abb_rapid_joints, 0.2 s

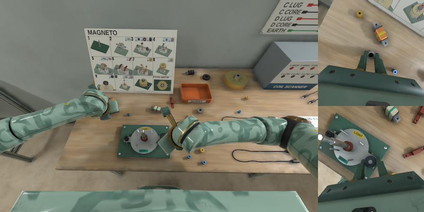R joints 56 29 -87 131 64 -103 -95, 327 -21 46, 30 29 -91, 69 -72 0, 30. L joints 49 48 -69 116 61 -100 -71, 469 234 18, 42 10 -90, 25 -97 0, 20. Torso joints 333. Base. Head 0 55. Camera 140 0 538, 57 0 -82, 0 -100 0
T_ROB_R: MoveAbsJ [55.8,29.1,-86.9,131.4,63.8,-103.0,-94.8], vmax, fine, tool0;
T_ROB_R: g_MoveTo 30.3;
T_ROB_L: MoveAbsJ [49.4,48.0,-68.8,115.8,61.3,-99.5,-70.7], vmax, fine, tool0;
T_ROB_L: g_MoveTo 20.4;
Set_torso [333.0];
Set_base [0.0,0.0,0.0];
Set_head [0.0,55.1];

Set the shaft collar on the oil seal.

T_ROB_R: MoveAbsJ [55.9,29.1,-86.7,131.6,63.8,-102.9,-94.7], vmax, fine, tool0;
T_ROB_R: g_MoveTo 0.0;
T_ROB_L: MoveAbsJ [49.4,48.0,-68.8,115.8,61.2,-99.5,-70.8], vmax, fine, tool0;
T_ROB_L: g_MoveTo 0.0;
Set_base [-0.1,0.0,0.0];
